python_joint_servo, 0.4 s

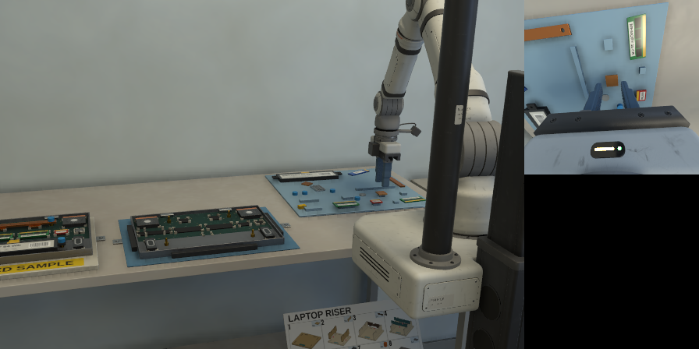R joints 9 40 106 1 33 83, 576 -80 875, 0 1 -100, -100 5 0, 34. Torso joints 537. Base. Camera -994 756 1430, 91 -28 -30, -28 -96 1
arm.servo_j([0.158, 0.705, 1.855, 0.019, 0.583, 1.446])
arm.gripper.move(0.034)
torso.move(0.537)
base.move(0.000, 0.000, 0.000)

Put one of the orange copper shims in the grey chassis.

arm.servo_j([0.152, 0.709, 1.860, -0.003, 0.566, 1.468])
